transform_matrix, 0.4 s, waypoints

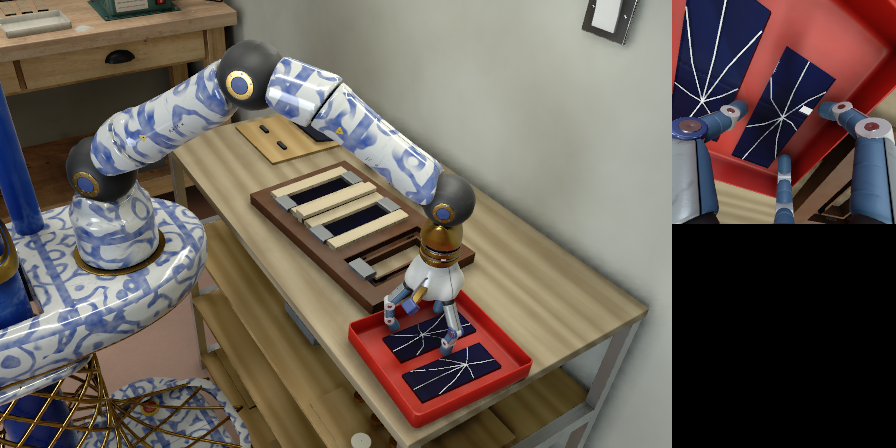R 411 -446 858, 0 1 -100, 12 99 1, 88, tips 0 -54 147, 44 26 147, -44 26 147. Base. Camera -147 -930 1592, 48 64 -59, 81 -58 3
matrix: -0.993 0.120 0.000 0.411 0.120 0.993 0.008 -0.446 0.001 0.008 -1.000 0.858; gripper: 0.088; thumb: 0.000 -0.054 0.147; index: 0.044 0.026 0.147; middle: -0.044 0.026 0.147
base: 0.000 0.000 0.000

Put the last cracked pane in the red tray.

matrix: -0.993 0.120 -0.002 0.410 0.120 0.993 0.008 -0.445 0.003 0.008 -1.000 0.862; gripper: 0.086; thumb: 0.000 -0.044 0.146; index: 0.041 0.023 0.146; middle: -0.041 0.022 0.146
